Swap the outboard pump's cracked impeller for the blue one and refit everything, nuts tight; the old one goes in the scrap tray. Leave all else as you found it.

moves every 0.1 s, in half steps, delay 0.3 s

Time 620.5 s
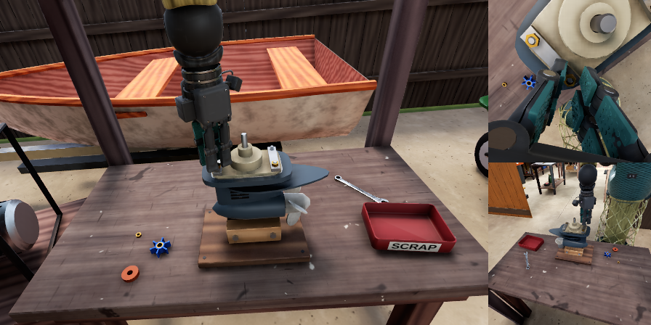C534 R481566357500600500544500410018e486405296

R503506501500610500500
R500508500500608500500
R500508500500602500500
R501506502500580500500
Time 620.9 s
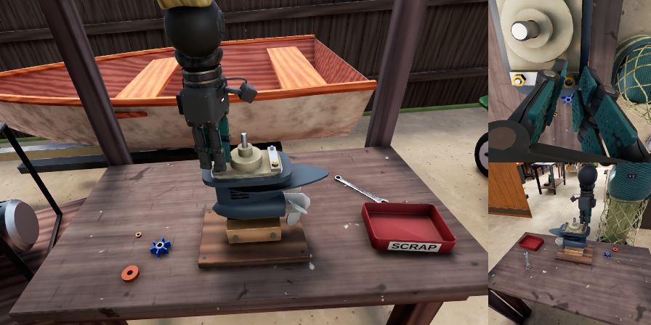C534 R481567357500600500463500407018e470405298

R500504500500556500482e464510506
R500502500502528499500
hold
R500500500500498500500
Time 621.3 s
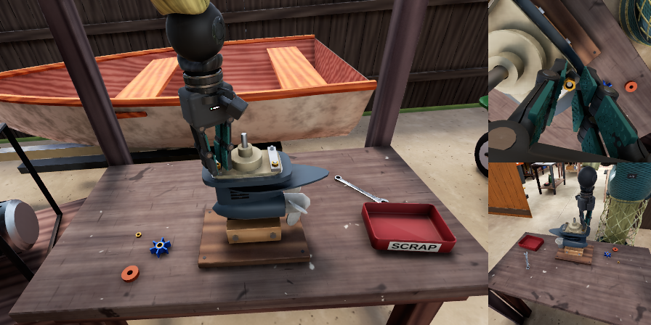C534 R481568357499600500413499451018e455407301

R500500500498490501500
R500500500500470500500
R500500500500444500500
R500500500500420500500
